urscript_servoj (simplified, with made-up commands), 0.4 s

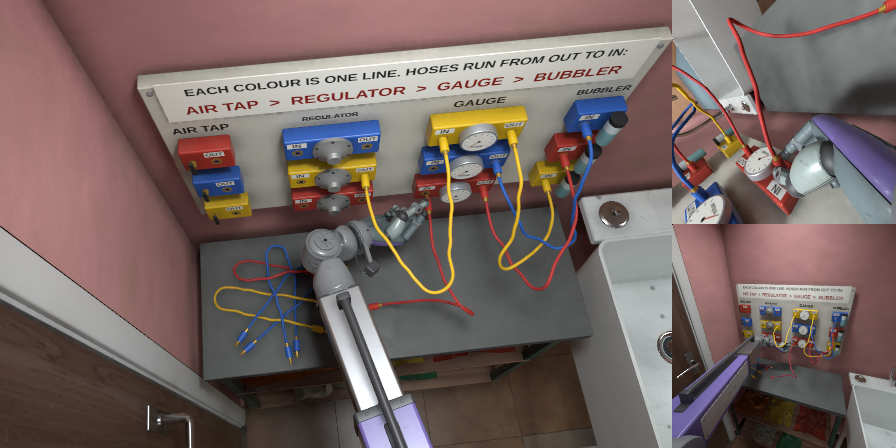R joints -6 81 183 -74 -77 -96, 759 -155 231, 38 -87 32, -5 -37 -93, 0, tips 14 39 122, 16 63 122, 7 32 70, -8 29 64, -17 31 56. Torso joints 687. Base. Camera 327 128 1277, 38 -9 -92, -24 -97 0
servoj([-0.0976, 1.4206, 0.183, -1.2901, -1.3469, -1.6752])
rq_move(255)
set_thumb([0.014, 0.039, 0.122])
set_index([0.016, 0.063, 0.122])
set_middle([0.007, 0.032, 0.070])
set_ring([-0.008, 0.029, 0.064])
set_little([-0.017, 0.031, 0.056])
set_torso([0.687])
set_base([0.000, 0.000, 0.0000])

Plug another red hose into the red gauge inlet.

servoj([-0.1051, 1.4224, 0.188, -1.2887, -1.3544, -1.6756])
set_thumb([0.014, 0.056, 0.115])
set_index([0.018, 0.045, 0.117])
set_ring([-0.008, 0.029, 0.063])
set_little([-0.016, 0.031, 0.057])
